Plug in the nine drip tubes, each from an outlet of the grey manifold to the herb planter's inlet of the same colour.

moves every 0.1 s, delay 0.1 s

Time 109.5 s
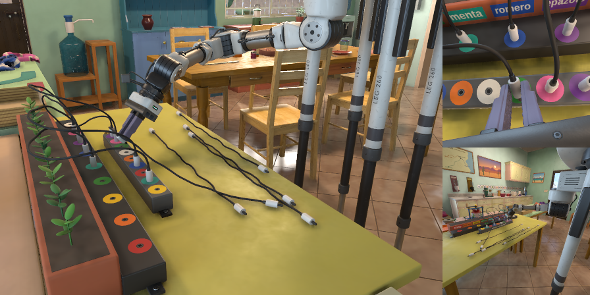C522 R434592489448575458437500578014e505540594

R500504501
R500505501e500499500
R500504500
hold
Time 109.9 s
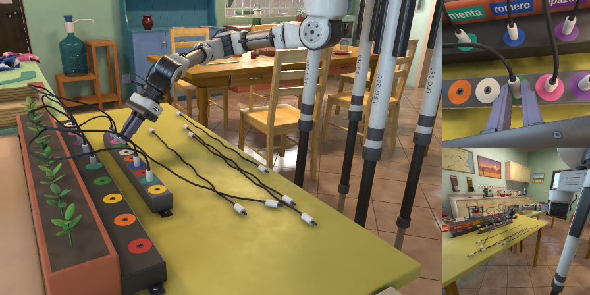C522 R434592489448574458437500578014e505540594

hold
R499501499
R498499498
R498498498
R499498499
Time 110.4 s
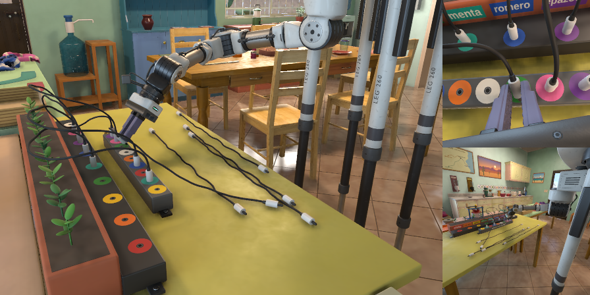C522 R434592488448575458437500578014e504539594

hold
hold
hold
R500502500
R500503500
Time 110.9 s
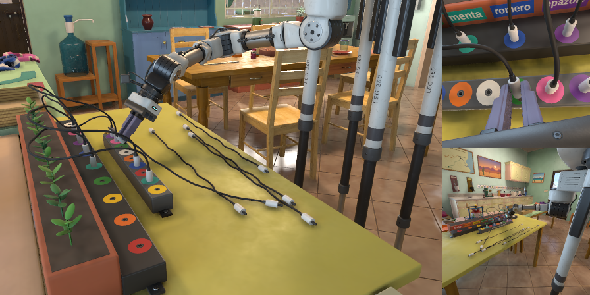C522 R433592488448575458437500578014e504539594

R500504500
R500504500
R500505500
hold
